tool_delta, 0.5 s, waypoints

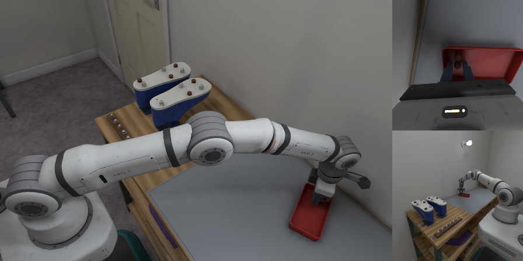R 393 787 459, 3 100 0, -42 1 -91, 24. Base. Camera 810, 1 73 69, 100 -2 0

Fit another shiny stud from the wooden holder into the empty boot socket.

R450505460498497500503 B500500500
